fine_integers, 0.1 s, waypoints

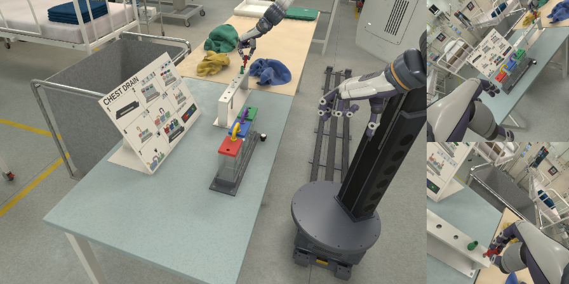R 397 -451 186, 0 -1 -100, 81 -59 1, 5, tips 15 34 124, 24 53 125, 7 55 125, -10 40 61, -20 38 57. L 472 326 359, 0 0 -100, -56 83 0, 81, tips 15 2 125, 24 -95 125, 6 -95 126, -10 -40 66, -21 -38 59. Camera 902 741 724, -22 -74 -63, -96 28 0
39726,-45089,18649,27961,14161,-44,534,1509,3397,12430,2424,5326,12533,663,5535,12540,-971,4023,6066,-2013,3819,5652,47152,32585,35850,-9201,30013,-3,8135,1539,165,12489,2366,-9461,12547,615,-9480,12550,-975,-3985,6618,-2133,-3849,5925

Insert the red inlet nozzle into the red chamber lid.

40574,-43289,24856,28028,14197,29,0,1607,4227,12214,2295,4932,12381,606,5149,12330,-992,4039,6125,-1947,3808,5682,47130,32529,35854,-9356,29960,17,8115,1544,162,12492,2362,-9476,12545,613,-9443,12550,-979,-3978,6621,-2068,-3865,5889
